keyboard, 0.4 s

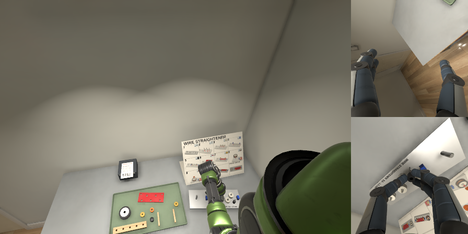R 220 956 436, 0 100 0, -82 0 57, 7, tips 0 -12 145, 12 12 146, -12 13 147. L -427 734 91, -48 67 56, 44 74 -51, 126, tips 0 75 145, 12 -74 147, -12 -74 147. Base. Camera 1838, 0 63 77, 100 0 0

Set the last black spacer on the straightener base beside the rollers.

R> f14 x3
